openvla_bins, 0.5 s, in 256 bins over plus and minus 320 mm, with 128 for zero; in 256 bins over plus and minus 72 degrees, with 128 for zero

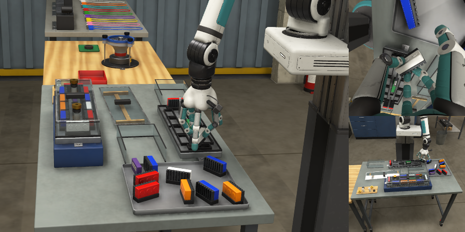R 73 46 1736, -2 89 45, -89 -22 40, 24, tips 0 -20 146, 89 -29 145, 11 17 146, -11 17 146, -89 -29 145. Base. Camera 1583, 5 -94 -35

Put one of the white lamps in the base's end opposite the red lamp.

133 126 139 130 188 159 14 128 128 128 128 128 128 128 128 128 128 128 128 128 128 128 128 128 128
